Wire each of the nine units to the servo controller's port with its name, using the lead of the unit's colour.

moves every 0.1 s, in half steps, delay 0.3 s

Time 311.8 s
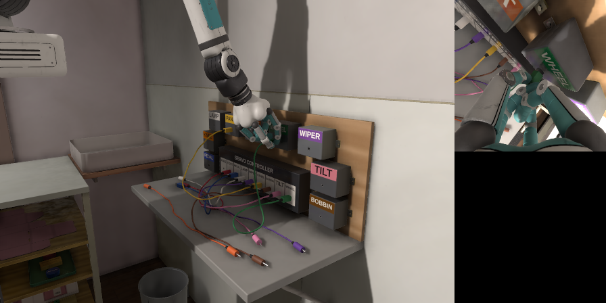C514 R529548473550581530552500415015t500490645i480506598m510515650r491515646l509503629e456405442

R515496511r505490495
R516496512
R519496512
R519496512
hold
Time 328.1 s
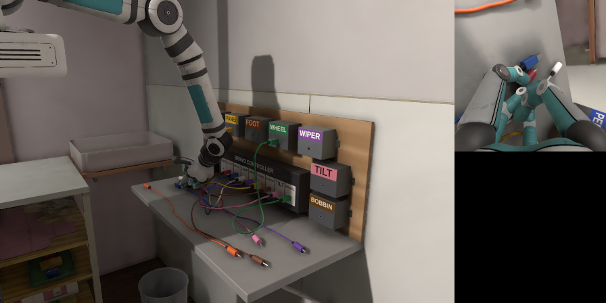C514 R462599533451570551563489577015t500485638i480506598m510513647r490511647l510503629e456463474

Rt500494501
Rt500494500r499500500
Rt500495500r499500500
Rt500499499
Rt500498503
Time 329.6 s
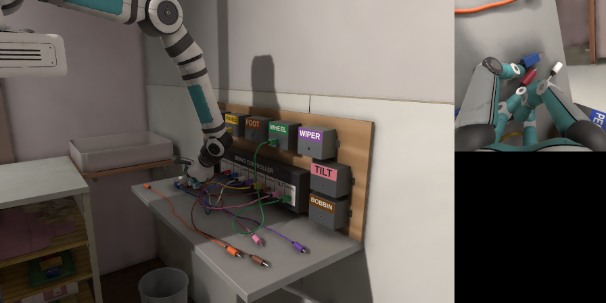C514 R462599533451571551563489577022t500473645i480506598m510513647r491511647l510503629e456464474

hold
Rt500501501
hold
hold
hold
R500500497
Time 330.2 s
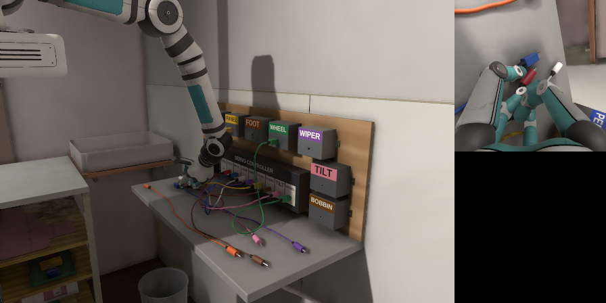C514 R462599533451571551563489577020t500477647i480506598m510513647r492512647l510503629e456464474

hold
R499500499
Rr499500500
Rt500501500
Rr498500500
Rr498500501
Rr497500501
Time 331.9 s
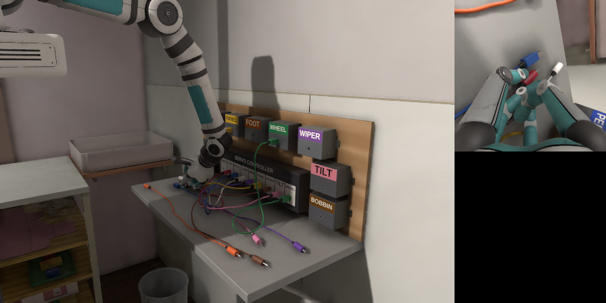C514 R462600533451570551563489577013t500483649i480506598m510513647r495509644l510503629e456464474

hold
Rt500510494r502491495
Rt500509495
Rr504489494
hold
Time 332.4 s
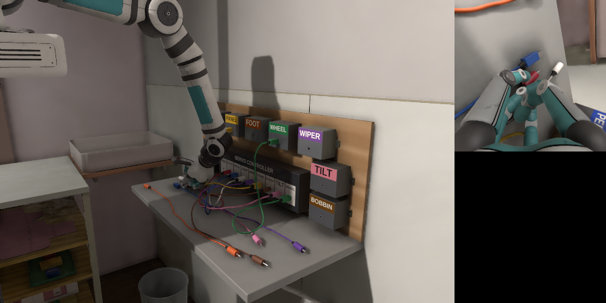C514 R462600533451571551563489577012t500487648i480506598m510513647r495512646l510503629e456464474

hold
R493476493500504500500
R485452487500510500500
R481436479500522500500
R479428474501530499500
R479424468500536497500
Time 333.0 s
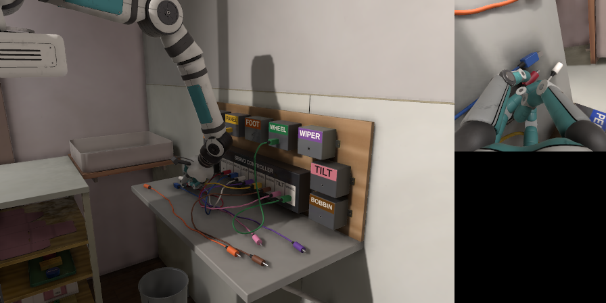C514 R461597533452571552565489575012t500487648i480506598m510513647r495512645l510503629e457457475

R479424465499538499500
R483426461499536499500
R489430456500536497500
R495434450501538499500
R500436446500538500500
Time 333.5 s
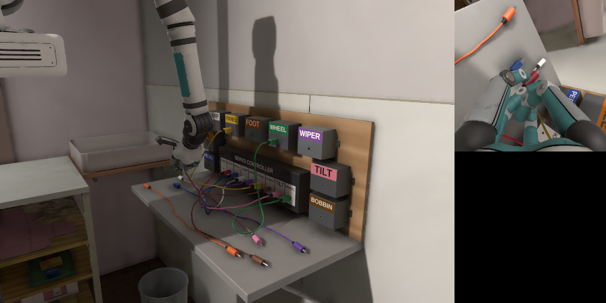C514 R456577526471572564584488552012t500487648i480506598m510513647r495512645l510503629e455431472

R505442441499536499500
R510448437500536497500
R516454437500538497500
R524456437500538497500
R532458441500538497500
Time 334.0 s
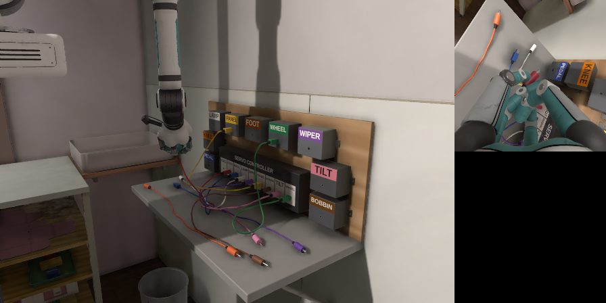C514 R457561512496572569597486520012t500487648i480506598m510513647r495512645l510503629e452413463

R541460444500538497500
R549464450500536497500
R556470457500536497500
R564476466499538499500
R568480473499538499500
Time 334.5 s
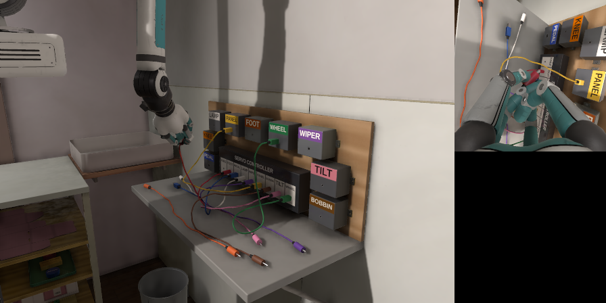C514 R466549496522572566598483485012t500487648i480506598m510513647r495512645l510503629e450402452

R573486485500538497500
R574490495499538496500
R576496506499538496500
R573500515500538497500
R566504521500536497500
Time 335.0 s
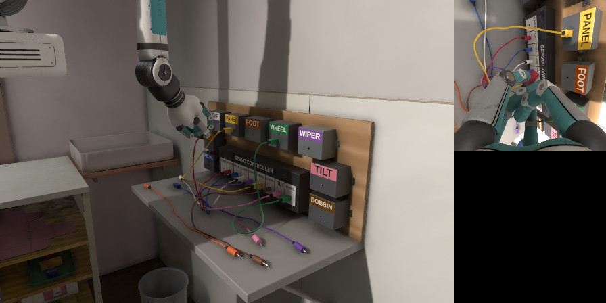C514 R485544489545572554586482453012t500487648i480506598m510513647r495511645l510503629e447398451

R557506524499532499500
R546506523499524499500
R536504521500518497500
R526504514500510497500
R517502506
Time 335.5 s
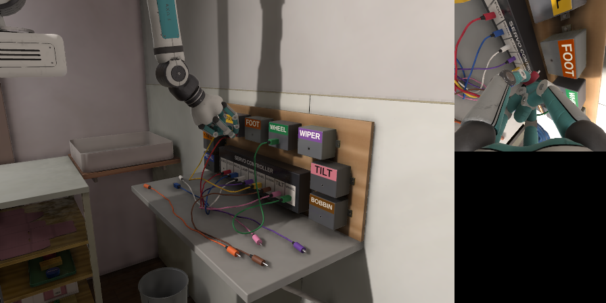C514 R504546493560571536567480428012t500487648i480506598m510513647r494511645l510503629e447402459

R507500502
R501498499500500500500
R499498499
hold
hold
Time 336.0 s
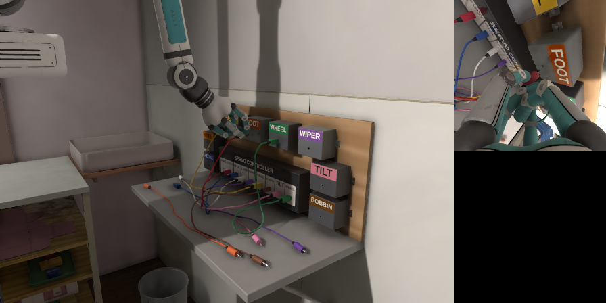C514 R509547496563570532562479424012t500487648i480506598m510513647r494511645l510503629e447404461

hold
R506494503498500504500
R511492509495500507500
R511494506
R508498500
R506502497
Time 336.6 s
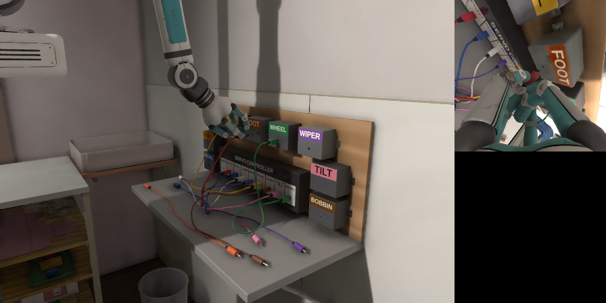C514 R510546497562572532562480424012t500487648i480506598m510513647r494511645l510503629e446403461

R504502496500498500500
R504500496502494496500
R503498497505492493500
R504498502501498499500
R506496503497506506500
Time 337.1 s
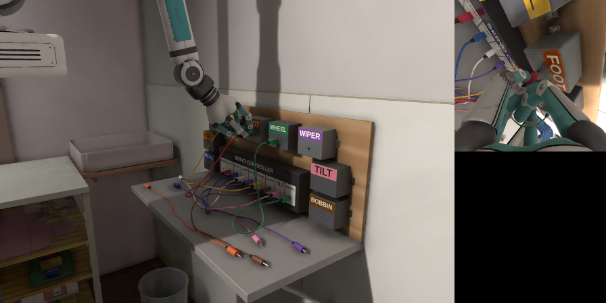C514 R512547498561573531563479425012t500487648i480506598m510513647r494511645l510503629e447404461

R506496503
hold
hold
hold
R507496502
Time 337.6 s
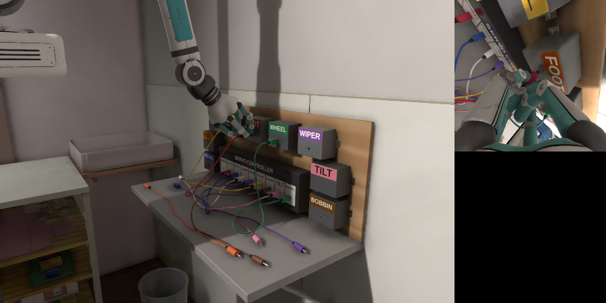C514 R513547498561573531563479425012t500487648i480506598m510513647r494511645l510503629e447404461

R511496503
R513496505
R513496505
R511496503501502499500
R511496503
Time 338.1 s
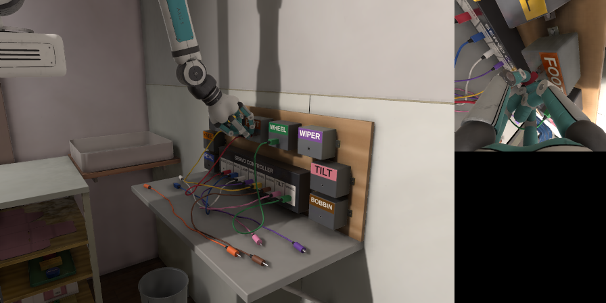C514 R514547499560573531563479425013t500487648i480506598m510513647r493511645l510503629e447404461

hold
hold
R503496500
R497496497
R496498496
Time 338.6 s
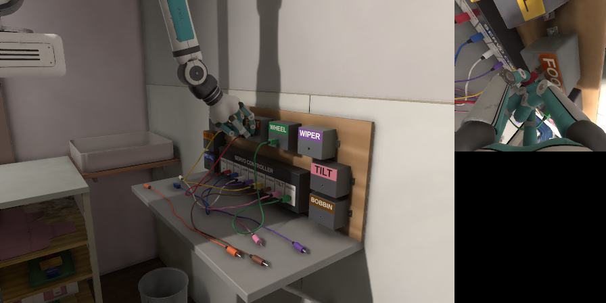C514 R514547499560574531563480425013t500486648i480506598m510513647r493510645l510503629e447405461

hold
hold
hold
hold
Rt500493501m502503500r497503500
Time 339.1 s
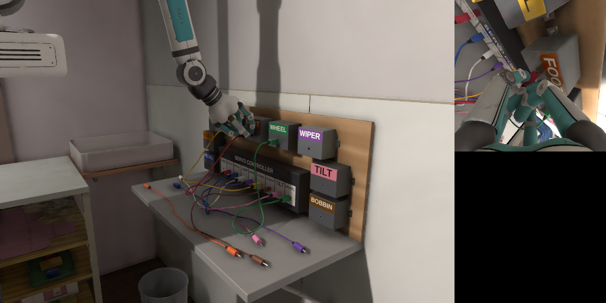C514 R513546499561573531563479425013t500486648i480506598m510513647r494511646l510503629e447404461

hold
Rt500493501
Rt500493501r497503500
Rr497503500
Rt500500499r497503501
Rt500504498
Rt500506497r499501501
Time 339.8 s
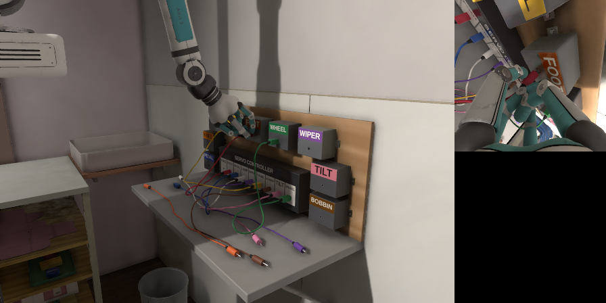C514 R513546499561573531563479425024t500477649i480506598m512516647r490514645l510503629e447404461

hold
Rt500502499
hold
hold
R499500499505508512500
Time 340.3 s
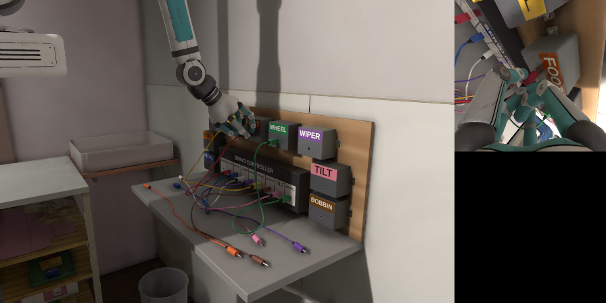C514 R513546499561573531563479425023t500482646i480506598m512516647r488517646l510503629e447404461

R499502499513518523500
R499504499514522528500
R499504499513520526500
R500502497509512516500
R499498496
hold
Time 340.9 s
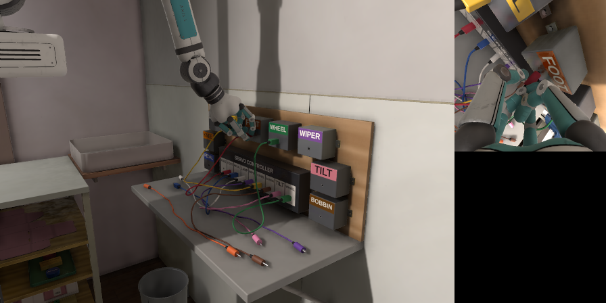C514 R513548499553579530555495416023t500482646i480506598m512516647r488517646l510503629e447403460

R499498499
Rt500504501m498497500r502497500
Rt500509497r504494497
Rt500511494
Rt500513492m498497500r504494496
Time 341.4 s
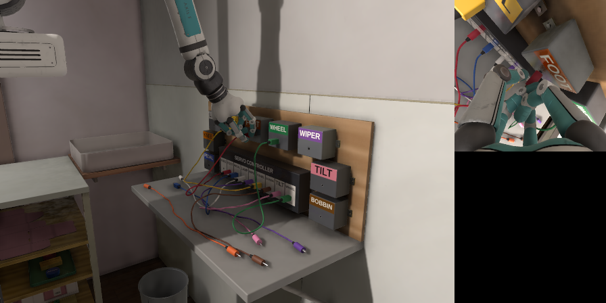C514 R513548499550581531552500415022t500483647i480506598m512516647r488516647l510503629e447403459

Rt500513492
Rt500512491r504494496
Rt500512491m498497500
Rt500510494m499497500
hold
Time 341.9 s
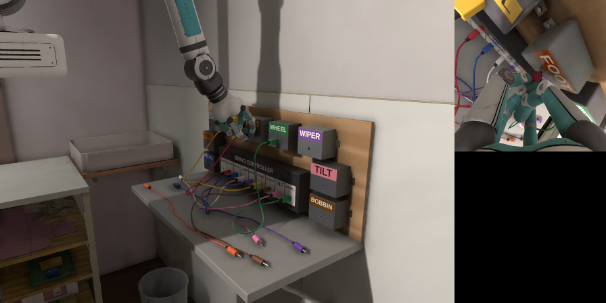C514 R513548499550581531552500415014t500491644i480506598m511516648r491515645l510503629e447403459

Rt500509496m499496499
hold
hold
R499498499
R500496503
R501496504
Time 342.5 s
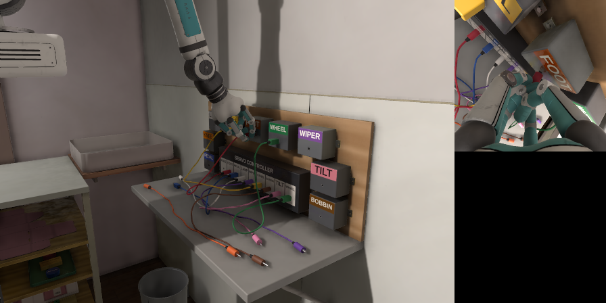C514 R513548499550581531552500415015t500492644i480506598m511517650r490516646l510503629e447403459

R504496504
R508496506
R508496506
R508496506
hold
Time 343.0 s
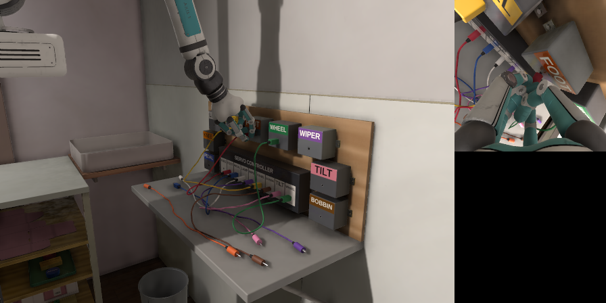C514 R513548499550581530552500414015t500493644i480506598m509517650r489516646l510503629e447403460

hold
R512496508501500499500
R515496511
R518496514
R522496515
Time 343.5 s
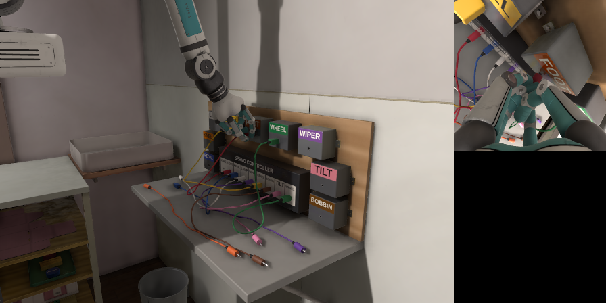C514 R513548500550581530552500414015t500494643i480506598m508518649r488516646l510503629e447403460

hold
hold
hold
R511496503
R504496499
